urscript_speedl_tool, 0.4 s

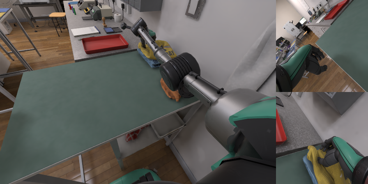R 71 338 733, 15 95 28, 42 -32 85, 29, tips 15 26 124, 21 70 125, 4 70 125, -12 71 122, -28 72 109. L -488 325 185, -1 98 18, 10 18 -98, 27, tips 15 -26 125, 21 -67 125, 4 -68 125, -13 -68 121, -28 -70 109. Base. Head -25 42. Camera 1303, 4 74 67, 100 -5 0

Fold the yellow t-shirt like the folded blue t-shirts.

speedl(in_tool([0.001, 0.002, 0.002, 0.00, 0.00, 0.00]), a=5) # right
rq_move(194) # right
set_thumb([0.001, 0.028, -0.005]) # right
set_index([0.000, -0.008, 0.000]) # right
set_middle([0.000, -0.005, 0.000]) # right
set_ring([0.000, -0.013, 0.000]) # right
set_little([0.000, -0.012, 0.000]) # right
speedl(in_tool([0.000, 0.000, 0.000, 0.00, 0.00, 0.00]), a=5) # left
rq_move(183) # left
set_thumb([0.000, 0.000, 0.000]) # left
set_index([0.000, 0.000, 0.000]) # left
set_middle([0.000, 0.000, 0.000]) # left
set_ring([0.000, 0.000, 0.000]) # left
set_little([0.000, 0.000, 0.000]) # left
set_base([0.000, 0.000, 0.000])
set_head([0.00, 0.00])
